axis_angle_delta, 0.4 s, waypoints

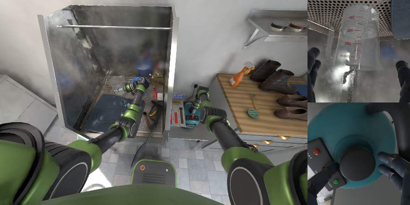R 652 -327 743, 15 -3 -99, 96 -23 16, 66, tips 0 -42 145, 12 40 147, -12 41 146. L 705 333 954, 52 72 -47, -81 59 0, 126, tips 0 75 146, 12 -74 146, -12 -74 147. Base. Head 5 55. Camera 107 5 1598, 57 5 -82, 9 -100 0

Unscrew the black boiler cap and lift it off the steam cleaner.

right position: 0.0 0.0 0.0; rotation: 0.08 0.20 0.98 0.5; gripper: 5.6; thumb: 0.0 0.5 0.0; index: 0.0 -0.5 -0.1; middle: 0.0 -0.5 0.0
left position: 0.7 1.0 -0.8; rotation: 0.04 0.10 0.99 0.5; thumb: 0.0 0.0 0.0; index: 0.0 0.0 0.0; middle: 0.0 0.1 0.0
head: -0.1 0.0
